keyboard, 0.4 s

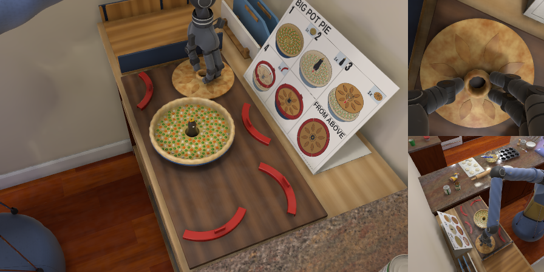R 0 774 891, 0 100 0, 64 0 -77, 38, tips 0 -30 177, 15 30 178, -15 31 178. Base. Camera 819, 0 78 63, 100 0 0

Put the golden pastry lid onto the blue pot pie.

> a2 r55 s17 x16 thumb 0 1 -1 index 0 -1 0
